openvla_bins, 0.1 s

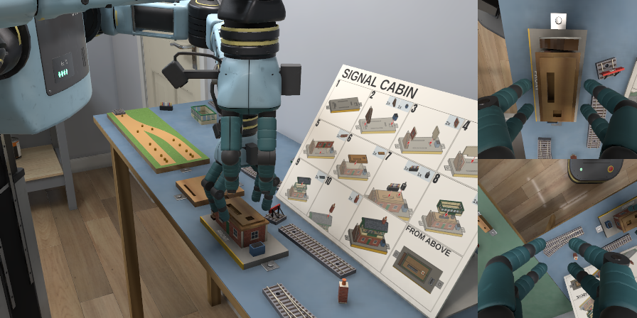R 12 15 539, 0 93 38, 5 -38 92, 27, tips 19 -22 131, 19 22 131, -19 22 131, -19 -22 131. L 3 78 825, 1 93 38, 89 -18 43, 64, tips 19 40 131, 19 -40 131, -19 -40 131, -19 40 131. Base. Camera 1310, -1 -93 -38

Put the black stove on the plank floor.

128 128 128 128 128 128 61 128 128 128 128 128 128 128 128 128 128 128 128 128 127 128 128 128 128 148 128 128 128 128 128 128 128 128 128 128 128 128 128 128 128
